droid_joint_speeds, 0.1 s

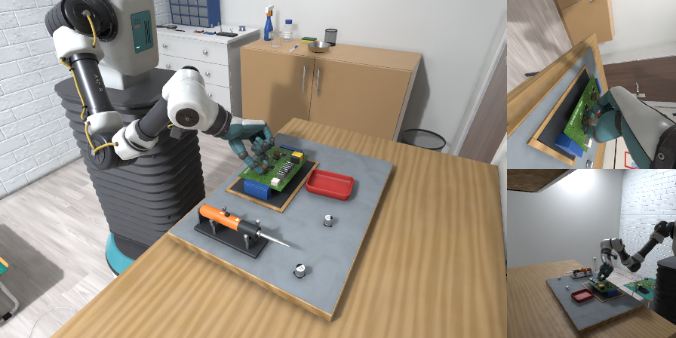R joints 31 22 112 53 -88 -75, 578 -239 72, 60 -8 -80, 14 99 0, 6, tips 15 30 125, 16 58 126, 6 44 74, -10 40 66, -21 39 59. Torso joints 250. Base. Camera 793 -788 475, -33 75 -58, 92 39 -1

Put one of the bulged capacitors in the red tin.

[0.08, 0.03, 0.05, 0.03, -0.09, 0.09, 0.96, 0.000, 0.000, 0.000, 0.000, 0.000, 0.000, 0.000, 0.000, 0.000, 0.000, 0.000, 0.000, -0.009, 0.000, -0.011, 0.000, 0.000, 0.000, 0.00]
